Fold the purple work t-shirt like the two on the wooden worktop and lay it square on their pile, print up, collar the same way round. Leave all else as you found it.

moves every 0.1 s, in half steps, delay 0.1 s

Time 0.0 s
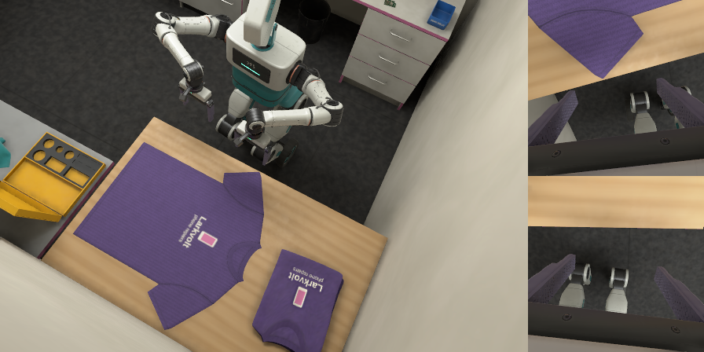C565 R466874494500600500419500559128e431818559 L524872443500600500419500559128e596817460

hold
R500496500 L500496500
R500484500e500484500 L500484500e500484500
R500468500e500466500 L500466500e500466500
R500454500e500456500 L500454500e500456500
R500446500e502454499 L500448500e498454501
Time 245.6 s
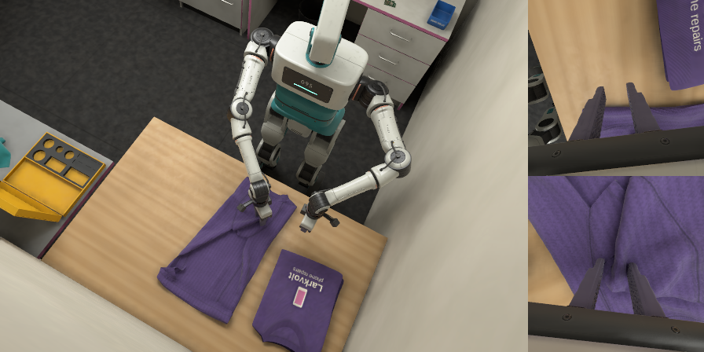C565 R535910383508599488460514590038e510822461 L580889371500600500452500412034e645799400

R505498488496500499500
R505496488495500497500
R504492491497500497503
R501482498497500497500
R500474500495500497500
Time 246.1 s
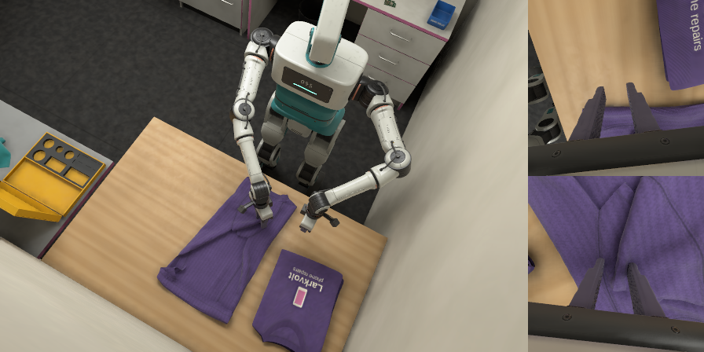C565 R536909380509599486460517590038e512822460 L580889371500600500452500412034e645799400

R498480501
hold
hold
hold
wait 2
R496496507501496502500 L497500505500514500500
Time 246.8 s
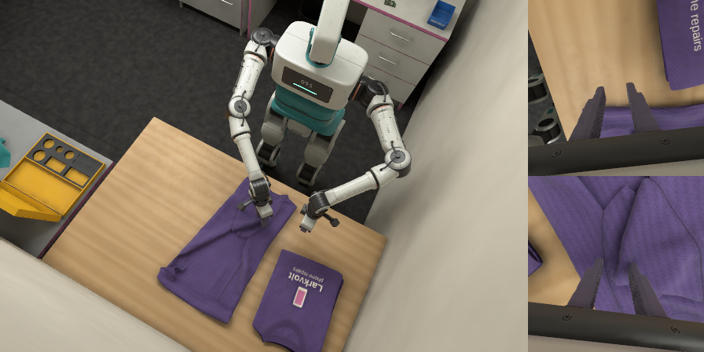C565 R536905381510598484460519590041e508819461 L580889371500600500452500412034e646799400

R492490517501492502500 L493502512500526500500
R487486522501492502500e470476506 L491502515500532500500
R486484524503490503500 L491502515500534500500
R486484526503488503500 L491504515500534500500
R487486528503488503500 L491506515500534500500
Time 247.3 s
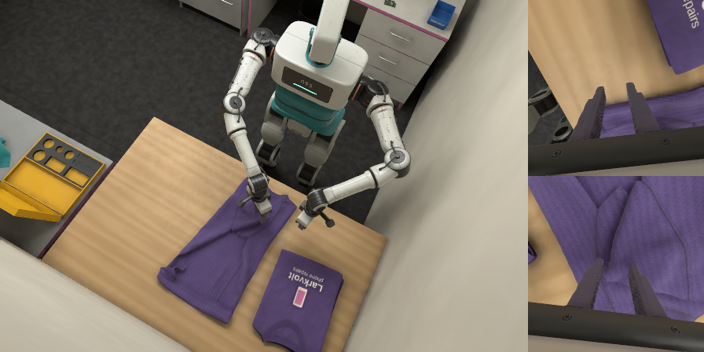C565 R534902386509599485453517586041e501814463 L578890374500600500431500427034e645800400

R483486531503486505500 L490506515500534500500
R484486535503484505473 L490506517500534500479
R484488535503484503500 L490506517500534500500
R483490538503484503500 L490506517500534500500e494498500
R483494538503484505500 L490508515500534500500e487494499
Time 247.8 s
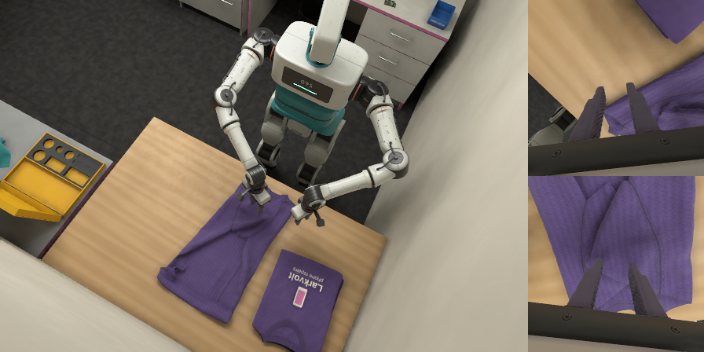C565 R530899394507599488442514580041e494810466 L576891378500600500413500451034e644801400

R483498538505482505500 L488508516500536500500e489502499
R483502539505482505500 L488510518500536500500e489504499
R485502539505482503500 L488510518500536500500e489506499
R485502537505484503500 L488510516500536500500
R487504537503484505500 L488512516500534500500
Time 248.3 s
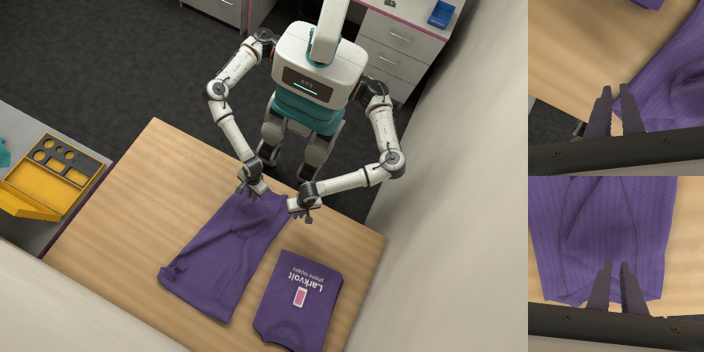C565 R525898404505600493428509569014e487807471 L572894383500600500401500483013e641801400

R487508537503482505500 L486514516500534500500
R486510535505484503500 L486516516500534500500
R490510532505486503500 L486516516500534500500
R491510529505486503500 L486516516500534500500
R490510525504486501500 L486518518500534500500
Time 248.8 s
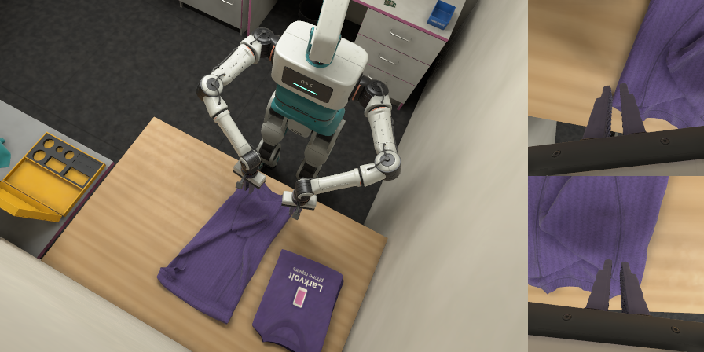C565 R522900415502600497418503557014e481806475 L568898388500600500402500520013e637804399

R492512525502488501500 L486518516500532500500
R493512522503490503500 L485518514500532500500
R494510518502492501500 L485518514500528500500
L492512510500516500500
R499502502500498500500 L499504502501506502500
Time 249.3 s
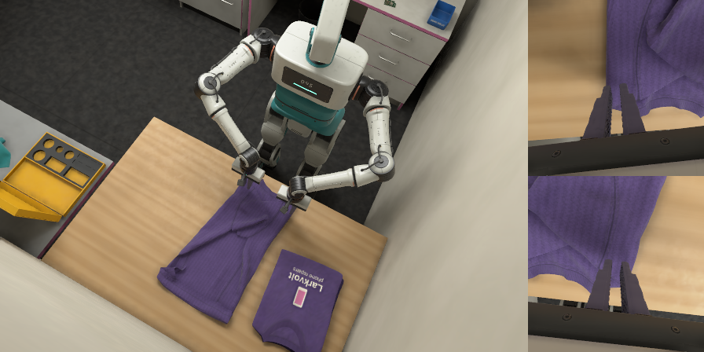C565 R520903420500600499413501549014e479806477 L565903392500600500411500546013e633807399

R500500500
hold
R500502500 L498502501
R499516502 L498514501
R499530504 L498528501
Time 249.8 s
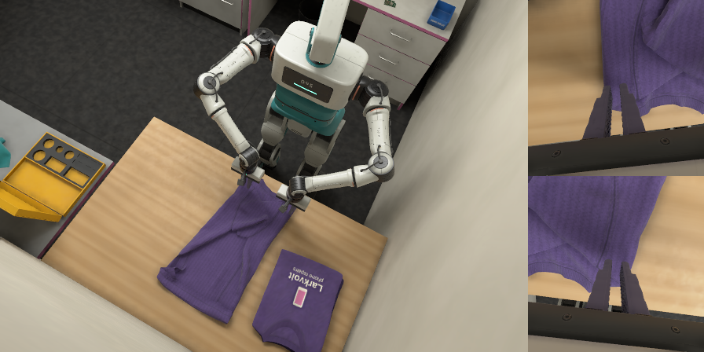C565 R520904421500600499412501548014e479807477 L564904392500600500412499548013e633808399

R497536505 L500536500
R497534505 L500534500
R499528502 L500528500
R500522500500500500500 L501524502
R501512504 L501514504e492502500
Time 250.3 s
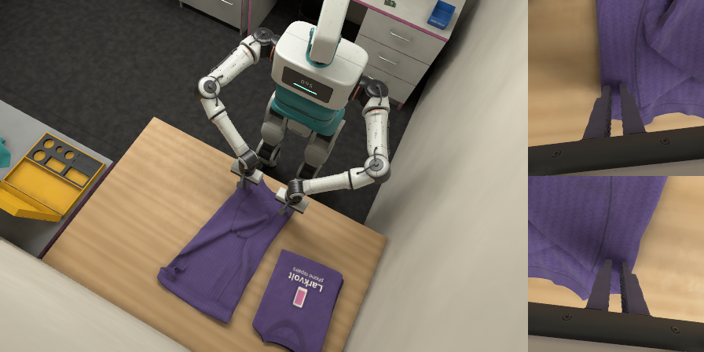C565 R519912422500600499412501548014e479811477 L564912392500600500412500548013e632812399

R502506508 L504506507
R502508514 L506508515
R502506522 L508508521
R501506527 L508506529
R499506529 L509506533
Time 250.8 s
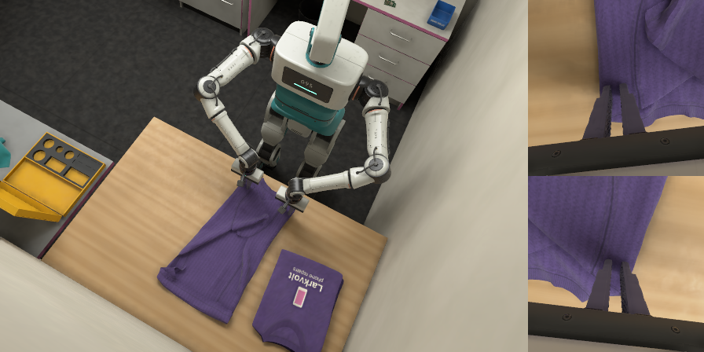C565 R520913424500600499412501548014e478811477 L564913394499600499412500548013e632811399

R502506531 L511508532
R502506532 L511508534
R502506531 L511506532
R501506527e493492506 L510506529
R499506521 L508508523
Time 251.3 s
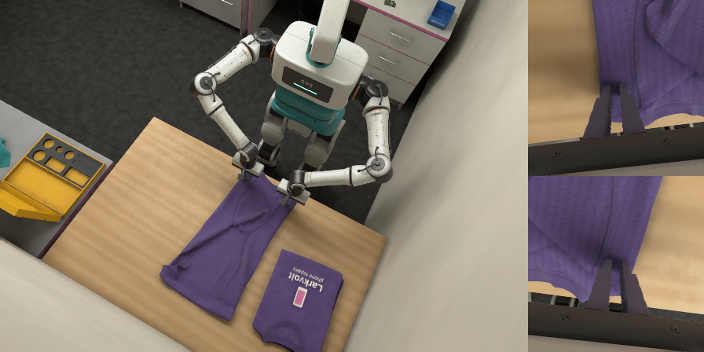C565 R520913431500600499412501548014e475810481 L566913402499600499412500548013e633811399

R500508516 L507508517
L505506511
R500506506
hold
hold
hold
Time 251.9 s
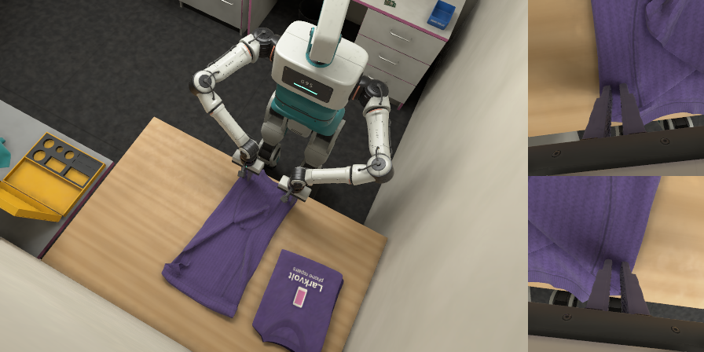C565 R520913433500600499412501548014e474808481 L567913405499600499412500548013e634810399

R500506508 L504508509
R500506515 L504508515
R500506523 L506506523
R501506527 L510506529
R501506529 L511508532
R502506531 L511508532
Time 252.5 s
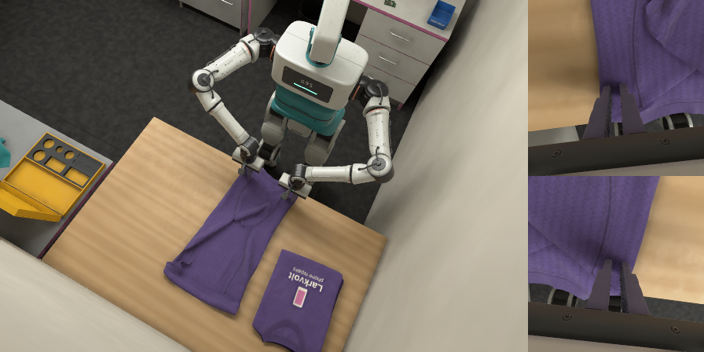C565 R520913437500600499412501548014e473808483 L568913409499600499412500548013e634810399

R502506532 L511506534
R500506531 L511506534
R499506527 L510508530
R500506525 L509508525
R501506520 L508506521
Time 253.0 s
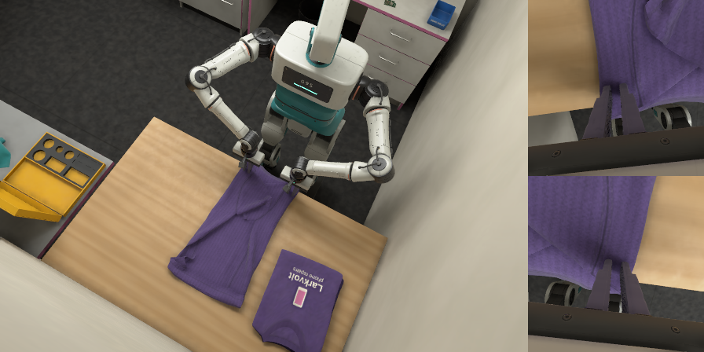C565 R521913444500600499412501548014e470807486 L570913417499600499412500548013e634810399

R500506515 L506506515
L504508509
hold
R500506506
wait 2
R499498504 L503498503
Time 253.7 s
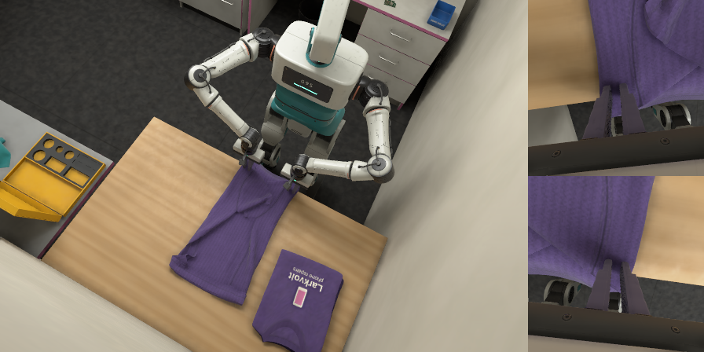C565 R521913446500600499412501548014e470807487 L570913419499600499412500548013e634810399

R499488502 L503486503
R498472499e499494504 L502472499e502478499
R497458495e499472504 L498458494
R493452487 L493452487
R492452484 L492452484
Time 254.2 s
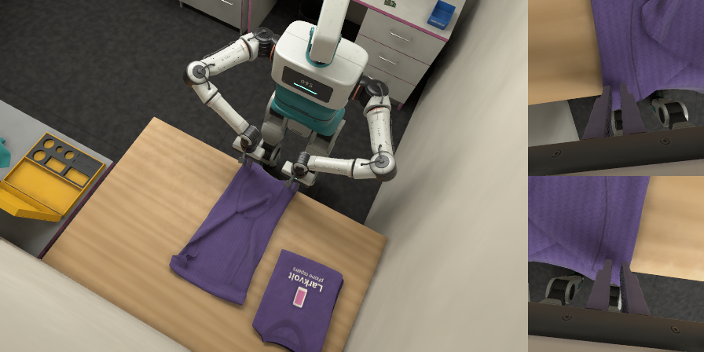C565 R520906445500600499412500548014e469804488 L570906418500600500412500548013e635806399

R493470489 L493468489
R497490497 L497490497
R500500500
hold
hold
hold
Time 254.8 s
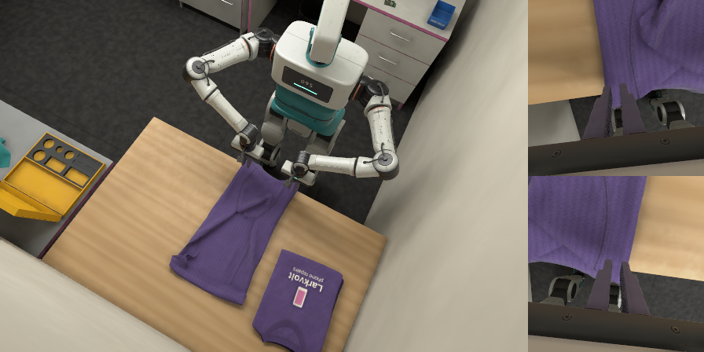C565 R519900444500600500412500548014e469800489 L569900416500600500412500548013e636803399

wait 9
B504500500
B514500500
B528500500
B540500500
B550500499
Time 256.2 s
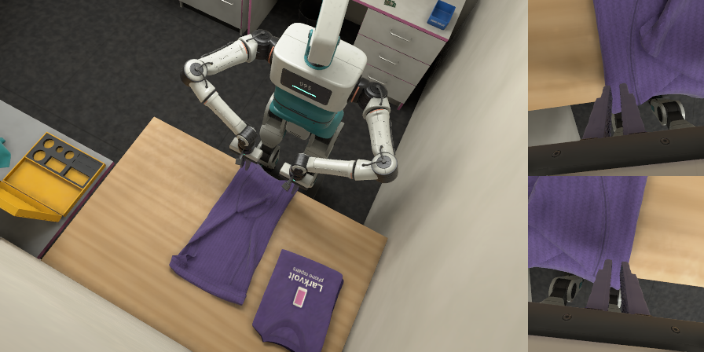C565 R517900439500600499412500548014e466800484 L566900412499600500412500548013e633803394

B557500499
B561500500
B561500500
B557500500
B551500499
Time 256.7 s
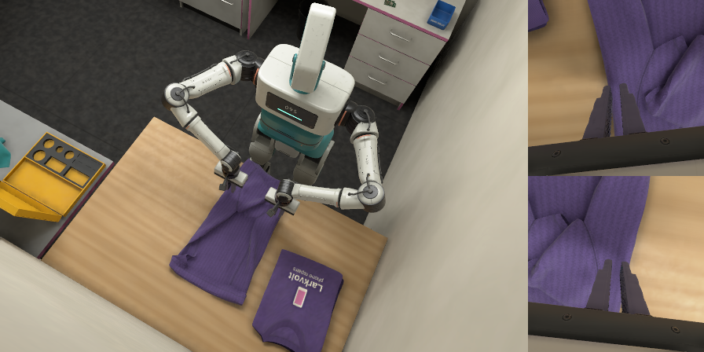C565 R500900408500600500412500548014e448800451 L549900381500600500412500548013e615803361

B542500499
B530500500
B517500500
hold
hold
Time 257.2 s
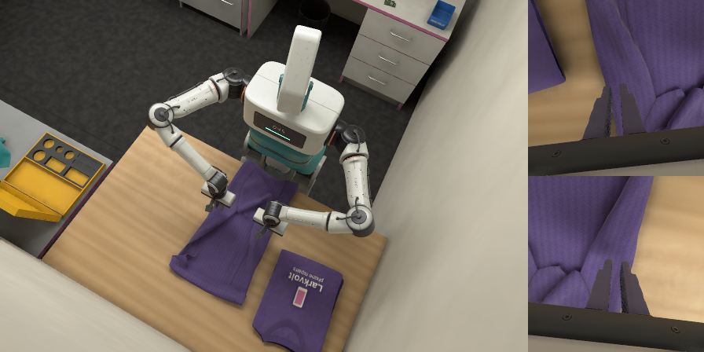C565 R491900393500600500412500548014e441800439 L541900366500600501412500548013e608803349

hold
hold
hold
hold
hold
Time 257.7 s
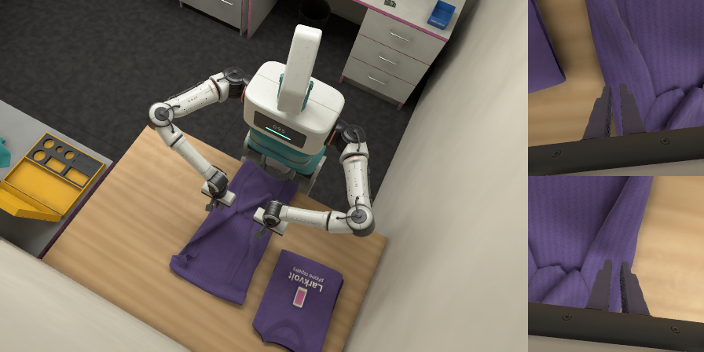C565 R491900393500600500412500548014e441800439 L541900366500600500412500548013e608803349

hold
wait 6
R490500484499500502530 L491500484498500501531
R479498466497500503500 L481498466496500501500
R469498452495500503500 L473498451494500502500
R460498444495500503500 L468498442493500504500
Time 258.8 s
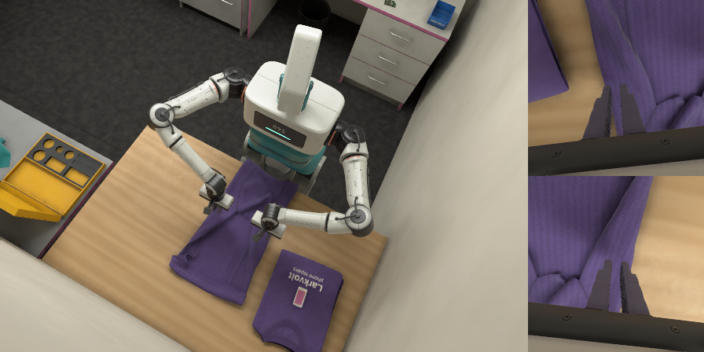C565 R488900388499600498412500548014e441800438 L538900361499600498412500548013e607803349

R456498435493500504500 L465498431491500505500
R451498426489500505500 L461498423491500505500
R448498421489500505500 L456498419491500505500
R445498417489500507500 L453498415489500507500
R444496415488500507500e519508476 L452496413489500507500
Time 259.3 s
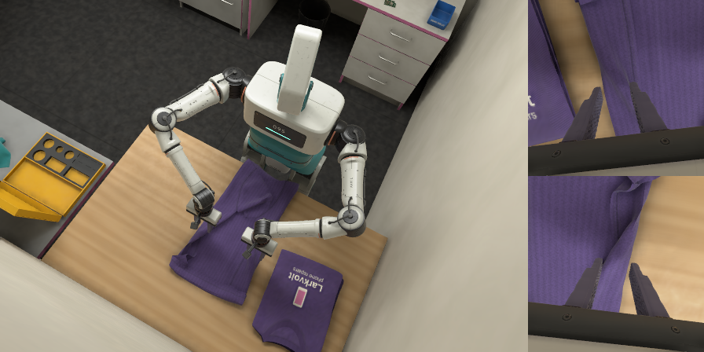C565 R475900369495599490412500548044e443802436 L527899341495599491412500548044e602805349

R444496415487500506500e520504476 L454496413489500507500
R446496421489500505500e520514476 L455498417489500505500
R449498425489500507500e522520475 L459498422489500505500
R455498431489500507500 L463498429489500505500
R461496438491500505500 L467496436491500506500
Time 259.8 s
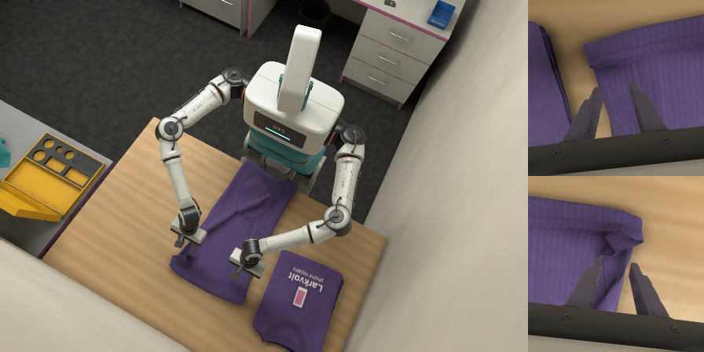C565 R460899347489598481412500548044e449806429 L516899318491598482412500548044e591809351

R468498451493500504500 L470496448493500504500
R473498462495500503500 L477498461495500503500
R486498479 L488500478
R496498493
R500500500498500501500 L500500500498500501500
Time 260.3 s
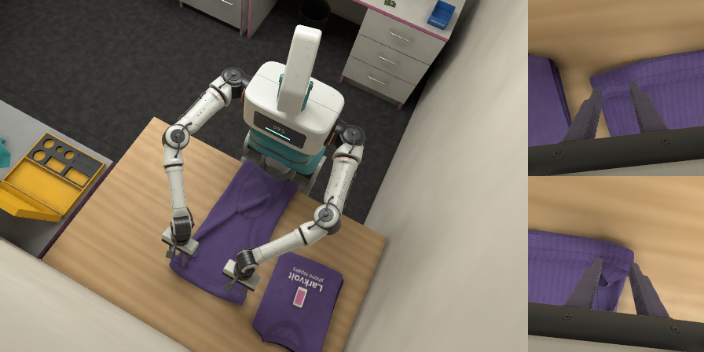C565 R454898337487596477412500548044e455810424 L510898307488597478412500548044e584812353

hold
hold
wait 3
R501500502
hold
hold
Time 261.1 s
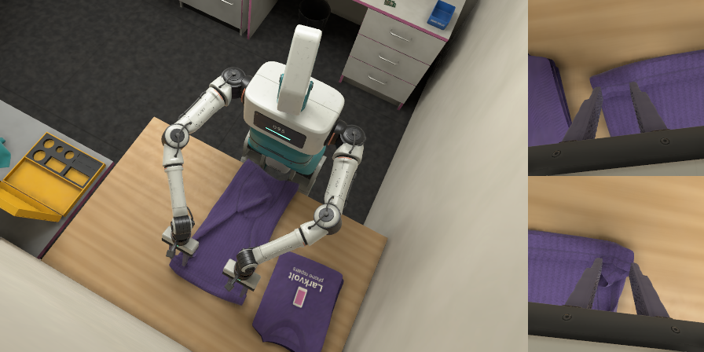C565 R454898337487596476412500548044e454810424 L510898308488597477412500548044e584812353

hold
R512508513502500499470 L506508509502500499469
R524516527504500499500 L513516519503500497500
R531524537507500496500 L520526528505500497500
R534528543511500493500 L521534532507500496500
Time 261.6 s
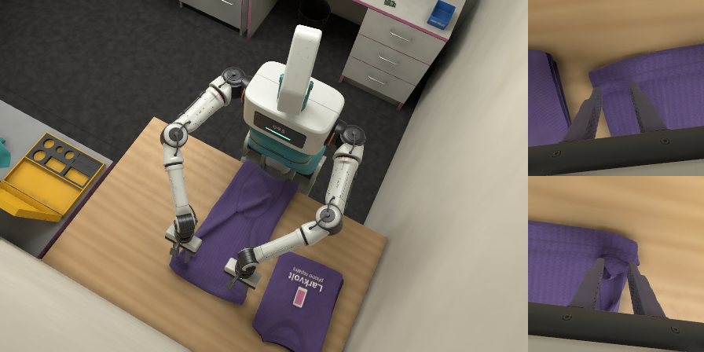C565 R458901342488597479412500548016e452810426 L512901311489597480412500548032e586813352

R532534541511500495500 L518536530507500496500
R526534535509500495500 L513532526e506508498
R513528519 L507526512502500499500e500504500
R502520501 L500518500
R491512482498500501500 L491510484500500500500
